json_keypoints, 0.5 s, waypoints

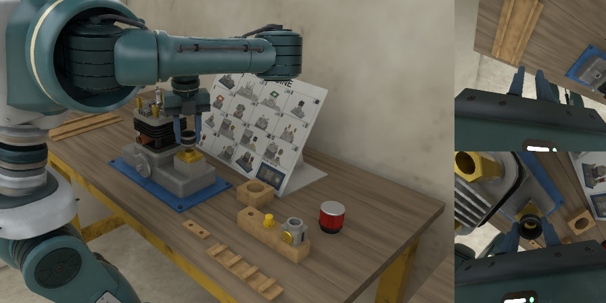R 353 -46 154, 0 0 -100, 87 -49 0, 39. L 315 471 262, 1 -1 -100, 23 -97 1, 22. Base. Camera -237 -821 619, 61 65 -46, 73 -69 0
{"right": {"points": [353.2, -45.9, 273.9, 326.8, -31.3, 154.1, 378.5, -60.3, 153.8]}, "left": {"points": [314.8, 471.9, 381.6, 320.1, 450.4, 261.9, 310.8, 491.0, 261.4]}, "base": [0.0, 0.0, 0.000]}

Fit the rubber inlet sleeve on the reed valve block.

{"right": {"points": [350.2, -52.2, 263.4, 328.4, -39.4, 143.4, 371.5, -64.1, 143.3]}, "left": {"points": [314.6, 472.0, 381.5, 319.9, 450.4, 261.7, 310.6, 491.0, 261.2]}}
